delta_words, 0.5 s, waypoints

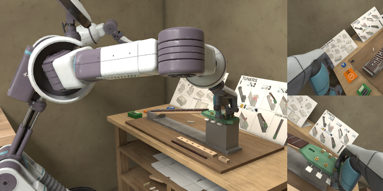R 341 398 1220, 6 100 2, 85 -6 53, 5, tips 24 40 133, 27 76 136, 9 54 93. L -82 215 1880, 1 100 0, -94 1 -35, 42, tips 22 -16 147, 21 -101 148, 9 -55 93. Base. Camera 566, -1 23 97, 100 4 0

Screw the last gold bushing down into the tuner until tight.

R right 2 away 2 tipaway 1 ccw 28 open 1t500500500i500501500m500500500 L away 1t499499500i500500500m500500499 B500500500
